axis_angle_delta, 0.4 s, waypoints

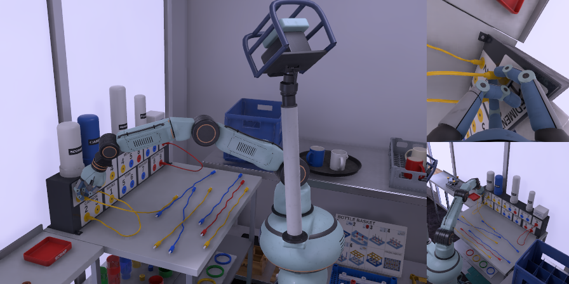R 698 341 146, 49 5 -87, 87 -9 49, 20, tips 0 29 102, 10 -5 142, -13 -4 143. Base. Camera -283 1545 889, 33 -88 -33, -93 -36 2

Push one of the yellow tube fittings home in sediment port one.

position: 0.4 -0.1 -0.1; rotation: -0.88 -0.12 -0.47 1.1; gripper: 0.4; thumb: 0.0 0.0 0.0; index: -1.8 0.3 -0.8; middle: 2.0 0.2 -0.9
base: 0.0 0.0 0.0
